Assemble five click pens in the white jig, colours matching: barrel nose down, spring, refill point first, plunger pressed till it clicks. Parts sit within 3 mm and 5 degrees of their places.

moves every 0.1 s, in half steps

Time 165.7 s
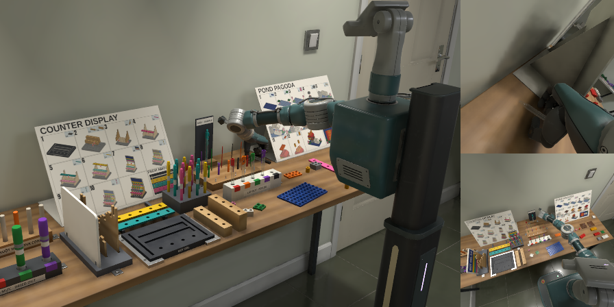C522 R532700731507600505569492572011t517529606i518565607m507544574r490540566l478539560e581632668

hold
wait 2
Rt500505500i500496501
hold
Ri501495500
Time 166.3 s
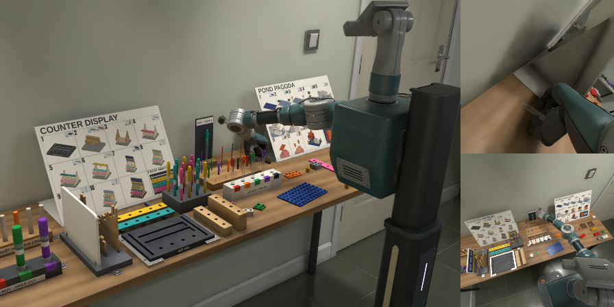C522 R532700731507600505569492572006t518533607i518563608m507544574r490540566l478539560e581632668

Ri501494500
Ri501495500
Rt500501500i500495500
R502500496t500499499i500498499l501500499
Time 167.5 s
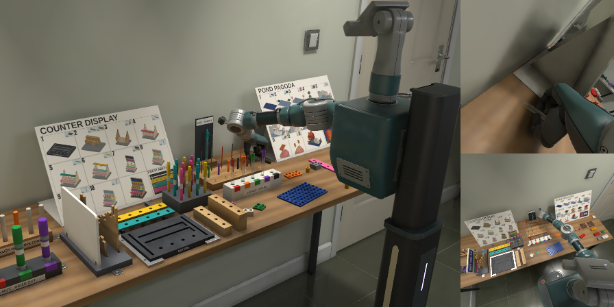C522 R532700731507600505569491572000t518536605i519556607m507544567r491540559l479539554e581633668

Rm500500497r500501497l500501498
hold
Rm500500497l500501498
Rm500501498r499501499
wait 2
R502500496r500501499l500501499
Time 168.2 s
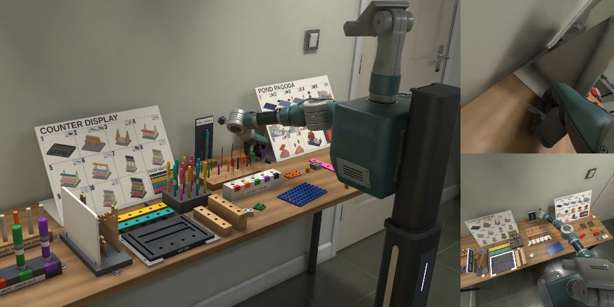C522 R532700731507600505569492572000t518536605i519556607m507545563r490541557l479540552e581633668

R502488496e495488493
R502470496e493470493
R501452494t501508497i502492496m500500499r500501499e495458496
R503444493e501454502
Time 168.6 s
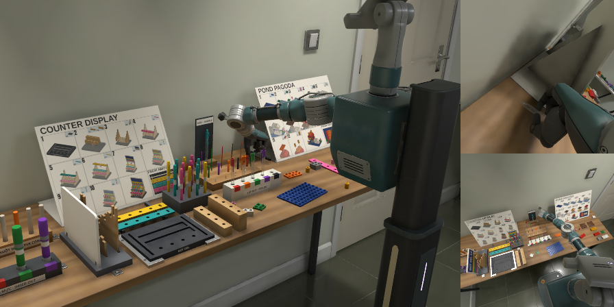C522 R532695731507600505569492572000t518535606i519555607m507545563r490542556l478541551e581627668

R502446496e500454500
R503454498e495460496
R502458496e494462495
R502462496e493464493
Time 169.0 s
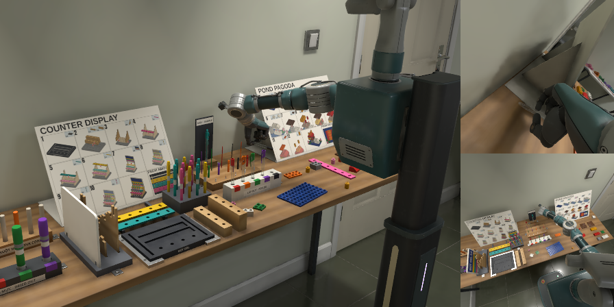C522 R532685731507600505569492572000t518536606i520555607m507545562r490543556l478541551e582617669

R502472496e488470486
hold
hold
hold
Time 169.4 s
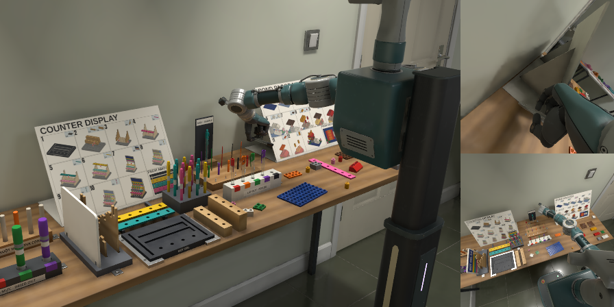C522 R532682731507600505569492572000t517536606i520555607m507545562r490543556l478541551e581613668

hold
hold
R499494481
R496492466
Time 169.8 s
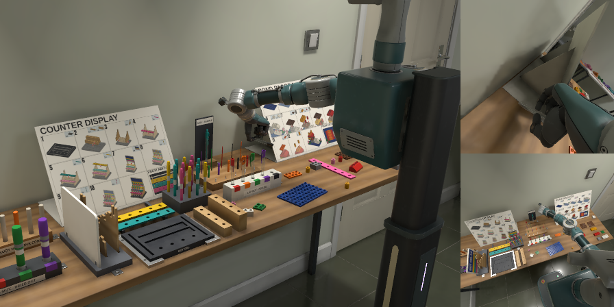C522 R532681730507600505569492572000t517536606i520555607m507545562r490543556l478541551e582613669

R504492453500502500500
R514494444498504501500
R531496436497508502500
R544500434495510503500e561502535
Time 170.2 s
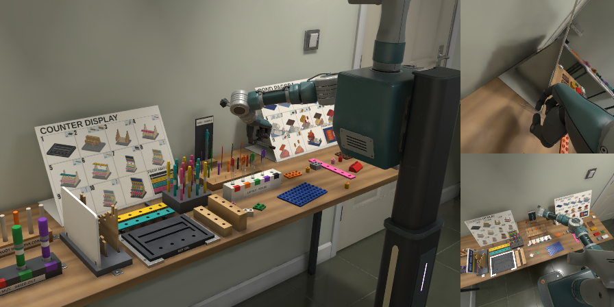C522 R535680719506600504571493570000t517536606i520555607m507545562r490543556l478541551e591613675

R554506438495512503500e564504531
R558514444495512503500
R560528457495510503500
R561540472495510503500t503508496i500492496
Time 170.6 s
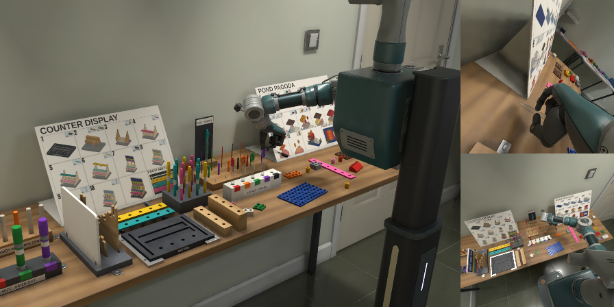C522 R548684707504600501576497564000t517536606i520555607m507545562r490543556l478541551e606615681

R549548483497508502500
R532550490497506500500
R517544496
R507534500
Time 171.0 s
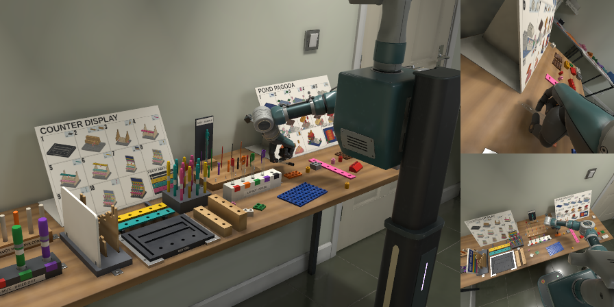C522 R555694705503600498579499561000t520535606i519555608m507545562r490543556l478541551e612621681

R502518499
R500506497
hold
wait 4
R499496498
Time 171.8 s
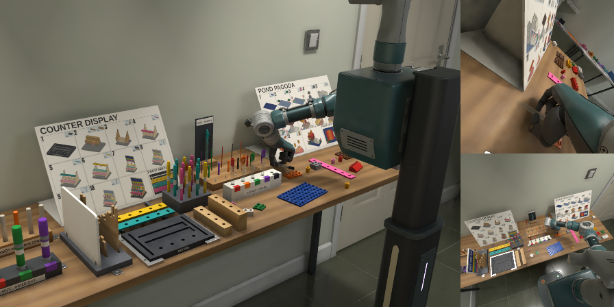C522 R556697705503600498579499561000t520535606i519555608m507545562r490543556l478541551e611622681

hold
Rt499509496
hold
hold
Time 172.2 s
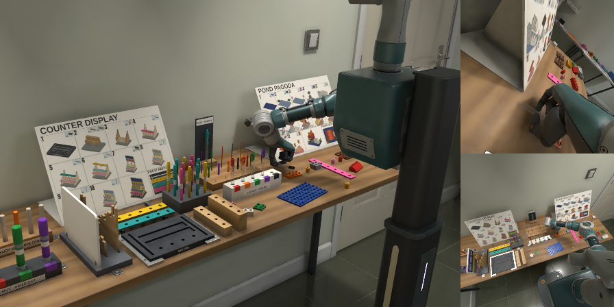C522 R555697705503600498579499561000t519535606i519555608m507545562r490543556l478541551e611622681

R502500496
R503504493e503496500
R504506492
R504504492
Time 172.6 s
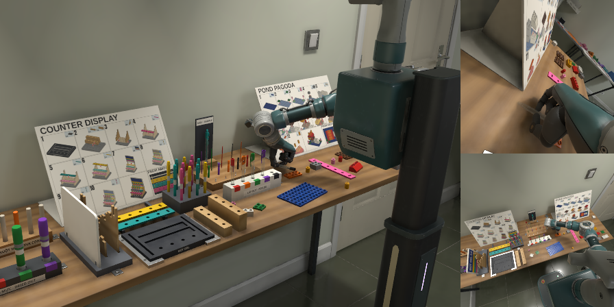C522 R556698704503600498579499561000t518535606i519555608m507545562r490543556l478541551e612622681

R504506495
R502508496
R500508497
R500498497
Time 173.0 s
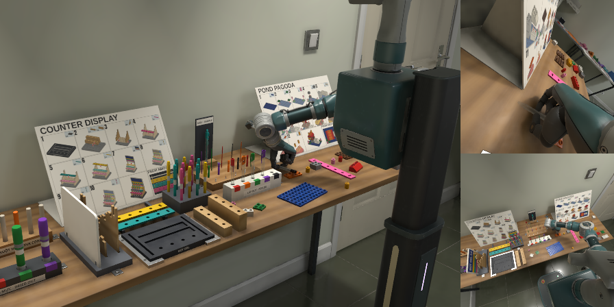C522 R556699704503600499579499561000t518535606i519555608m507545562r490543556l478541551e612622681

hold
hold
hold
hold
hold
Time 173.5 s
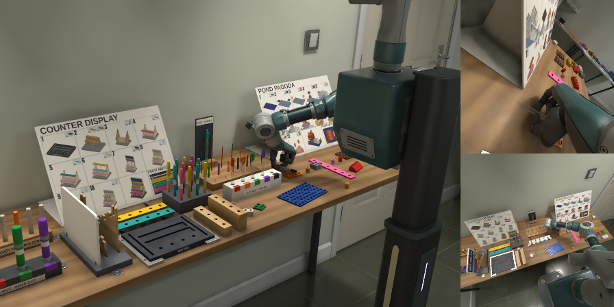C522 R557699704503600498579499561000t518535606i519555608m507545562r490543556l478541551e612622681

R500500497
R500502497t500506497i501494497
Rt500502499i500498499
Rt500499500i500501500
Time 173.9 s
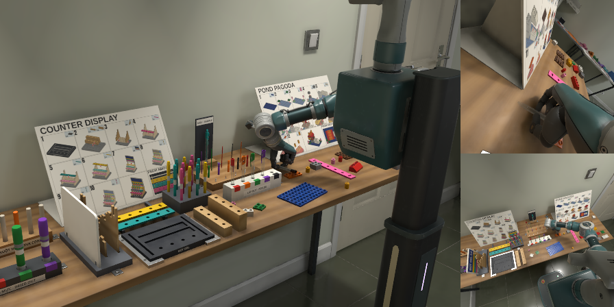C522 R557699704503600499579499561000t518535606i519555608m507545562r490543556l478541551e612623681

Rt500499500
Rt500498500i500502500
Rt500497500i500503500
Rt500494500i499508500m500500502r500499501l500499501
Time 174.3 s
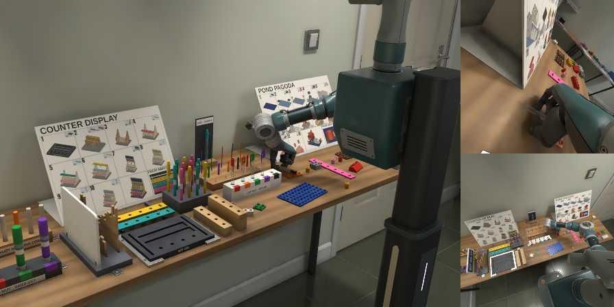C522 R557699704503600498579499561005t518532606i519559608m507545562r490543556l478541551e612623681

Rt500493502i499508500m500499506r500499502
R498498497t499497500i499505500m500499508r500499505l500499504
Rt500501500m500499507r500499504
R499496498m499500505r500499507l501499506
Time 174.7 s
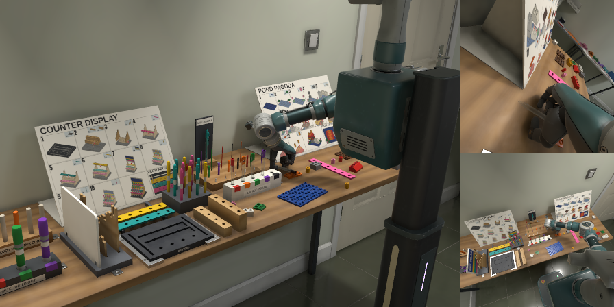C522 R556699704503600498579499561011t518528607i517565608m507543571r490541560l478540555e612623680

R500480497t500501500m499500503
R500464497498498501500m500500502r500499504l501499504
R502462499490490502500r500500502l500500502
R502468499478478501500
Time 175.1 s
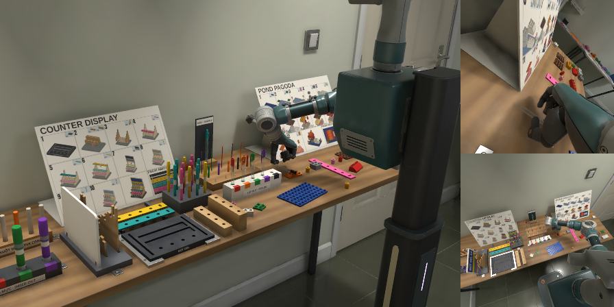C522 R557693704502600493576503565010t518529607i517565608m506543574r490540566l479539559e614620682

R500476500467466501500
R498482501461458503500
R501486502459454504500m500500501
R502488499460452506500
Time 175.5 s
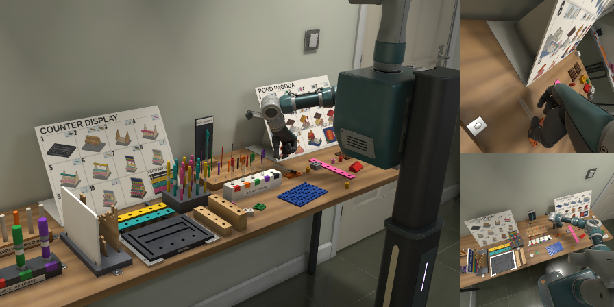C522 R557689703507594465552526581010t518529607i517565608m506543574r490540566l478539560e619616685

R502488499461450508500e520484508
R502486499464448511500
R502486499468446513500
R500490497469446515500
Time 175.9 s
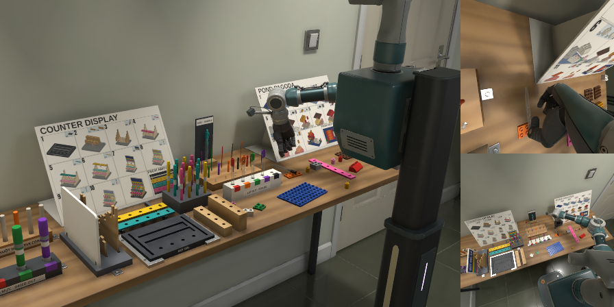C522 R557686703517582446515552584010t518529607i517565608m507543574r490540566l478539560e624614686

R500492497473446517500
R500490497475446520500
R502490496479444522500
R502490496481444525500
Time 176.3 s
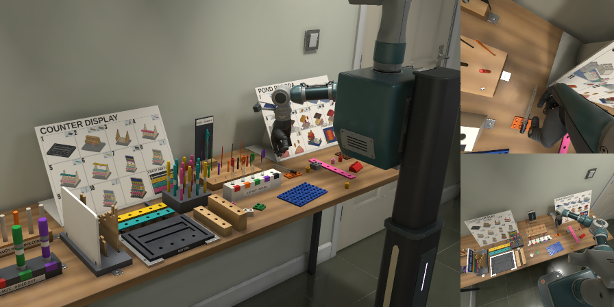C522 R558684702529575441473566571010t518529607i517565608m507543574r490540566l478539560e628614686

R501490494484444526500
R501492494490444527500e517502500
R503496493494444529500e522502499
R503498490495444531500
